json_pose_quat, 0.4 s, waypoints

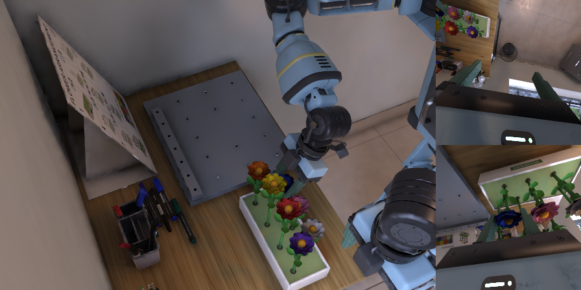R 425 -131 160, 41 0 -91, 0 100 0, 50. L 499 208 466, 0 0 -100, 0 100 0, 110. Base. Camera 812 362 1178, -24 -53 -81, -91 41 -1
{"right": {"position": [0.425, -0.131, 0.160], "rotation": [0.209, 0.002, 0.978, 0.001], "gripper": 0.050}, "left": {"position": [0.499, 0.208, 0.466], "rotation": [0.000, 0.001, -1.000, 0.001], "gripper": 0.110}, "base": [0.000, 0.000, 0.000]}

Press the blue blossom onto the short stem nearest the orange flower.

{"right": {"position": [0.424, -0.132, 0.161], "rotation": [0.199, 0.006, 0.980, -0.001], "gripper": 0.038}, "left": {"position": [0.500, 0.208, 0.466]}}
